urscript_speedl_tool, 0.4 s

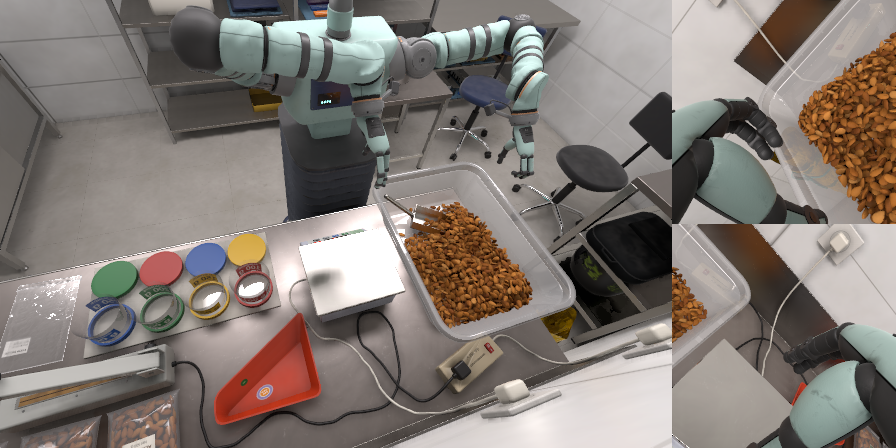R 117 485 491, 0 100 0, 30 0 -95, 81, tips 13 -10 103, 18 89 104, 3 90 105. L 504 563 592, 0 100 0, -30 0 95, 48, tips 12 -9 105, 20 -68 88, 4 -71 93. Base. Camera 838, 6 82 56, 100 -7 0

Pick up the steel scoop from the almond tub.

speedl(in_tool([0.000, 0.000, 0.000, 0.00, 0.00, 0.00]), a=5) # right
rq_move(0) # right
set_thumb([0.000, 0.000, 0.000]) # right
set_index([0.000, 0.000, 0.000]) # right
set_middle([0.000, 0.000, 0.000]) # right
speedl(in_tool([0.000, 0.000, 0.000, 0.00, 0.00, 0.00]), a=5) # left
rq_move(132) # left
set_thumb([0.000, 0.000, 0.000]) # left
set_index([0.000, 0.000, 0.000]) # left
set_middle([0.000, 0.000, 0.000]) # left
set_base([0.000, 0.000, 0.000])
